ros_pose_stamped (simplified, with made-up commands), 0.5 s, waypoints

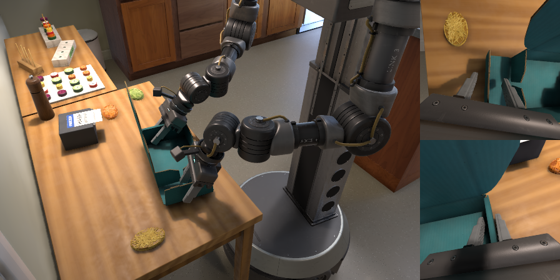R 499 -101 25, 69 -2 -72, -3 -100 0, 25. L 479 162 48, 42 -15 -89, -19 -98 7, 54. Base. Camera 625 727 707, -27 -71 -65, -93 37 -2
right_pose: {position: {x: 0.4989, y: -0.1014, z: 0.0253}, orientation: {x: 0.927, y: -0.014, z: 0.375, w: 0.008}}
right_gripper: {position: 0.0246}
left_pose: {position: {x: 0.4792, y: 0.1622, z: 0.0475}, orientation: {x: 0.969, y: -0.087, z: 0.224, w: 0.056}}
left_gripper: {position: 0.0541}
base: {forward: 0.0000, left: 0.0000, turn_left: 0.000}

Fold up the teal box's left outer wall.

right_pose: {position: {x: 0.5017, y: -0.1039, z: 0.0180}, orientation: {x: 0.923, y: -0.015, z: 0.385, w: 0.007}}
left_pose: {position: {x: 0.4838, y: 0.1598, z: 0.0253}, orientation: {x: 0.992, y: -0.012, z: 0.108, w: 0.065}}
base: {forward: -0.0001, left: 0.0000, turn_left: 0.000}
